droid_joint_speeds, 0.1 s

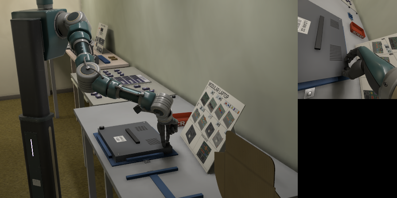R joints -52 30 73 57 99 -84 -106, -49 -623 50, 3 1 -100, 97 24 3, 32, tips 14 21 125, 24 69 125, 6 69 125, -10 40 63, -21 39 58. Torso joints 812. Base. Camera -1530 -1276 704, 86 42 -28, 42 -91 -4

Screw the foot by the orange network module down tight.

[0.12, 0.15, -0.08, -0.02, -0.06, 0.07, 0.15, 0.71, 0.000, 0.000, 0.000, 0.000, 0.000, 0.000, 0.000, 0.000, 0.000, 0.000, 0.000, 0.000, 0.000, 0.000, 0.000, 0.000, 0.000, 0.000, 0.00]
